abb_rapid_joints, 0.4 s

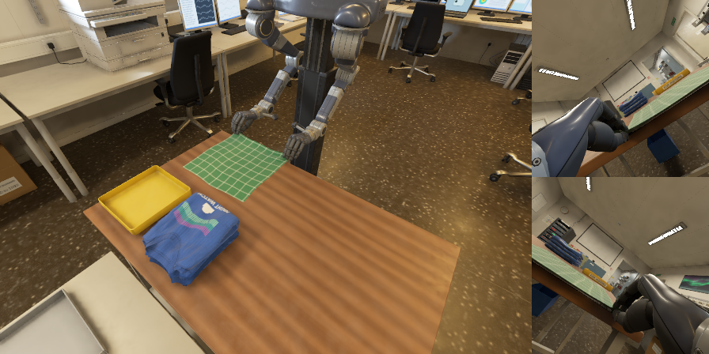R joints 17 -47 -10 93 -16 43 4, 325 -146 816, 80 1 -60, 60 1 80, 0, tips 15 40 124, 21 53 125, 5 51 125, -13 47 122, -28 49 110. L joints 17 -47 -12 93 -12 43 0, 323 141 815, 80 1 -60, -60 0 -80, 0, tips 15 -41 125, 21 -53 126, 3 -50 125, -13 -47 122, -28 -49 109. Torso joints 608. Base. Camera 1076 634 1514, -57 -46 -68, -63 77 1
T_ROB_R: MoveAbsJ [16.9,-46.5,-9.9,93.3,-15.6,42.9,4.3], vmax, fine, tool0;
T_ROB_R: g_MoveTo 0.0;
T_ROB_R: Set_thumb [15.3,39.7,123.6];
T_ROB_R: Set_index [20.9,53.1,125.1];
T_ROB_R: Set_middle [4.5,51.1,125.2];
T_ROB_R: Set_ring [-12.9,47.4,121.9];
T_ROB_R: Set_little [-27.8,49.2,109.5];
T_ROB_L: MoveAbsJ [16.8,-46.8,-11.6,92.8,-12.2,43.2,0.5], vmax, fine, tool0;
T_ROB_L: g_MoveTo 0.0;
T_ROB_L: Set_thumb [15.4,-40.9,124.9];
T_ROB_L: Set_index [21.1,-52.6,126.3];
T_ROB_L: Set_middle [3.2,-49.8,125.4];
T_ROB_L: Set_ring [-12.7,-46.9,121.9];
T_ROB_L: Set_little [-27.7,-48.8,109.2];
Set_torso [607.7];
Set_base [0.0,0.0,0.0];

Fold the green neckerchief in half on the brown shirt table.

T_ROB_R: MoveAbsJ [15.9,-50.2,-9.9,100.2,-16.3,36.3,4.7], vmax, fine, tool0;
T_ROB_R: Set_thumb [17.0,55.6,117.3];
T_ROB_R: Set_index [20.1,43.9,121.4];
T_ROB_R: Set_middle [4.7,46.1,122.5];
T_ROB_R: Set_ring [-12.8,47.8,121.9];
T_ROB_R: Set_little [-27.6,49.6,109.5];
T_ROB_L: MoveAbsJ [16.6,-50.8,-12.0,99.6,-12.5,36.9,0.5], vmax, fine, tool0;
T_ROB_L: Set_thumb [16.4,-58.3,119.1];
T_ROB_L: Set_index [20.2,-40.7,122.0];
T_ROB_L: Set_middle [4.6,-44.4,123.3];
T_ROB_L: Set_little [-27.5,-49.4,109.2];
Set_base [0.1,0.1,0.0];
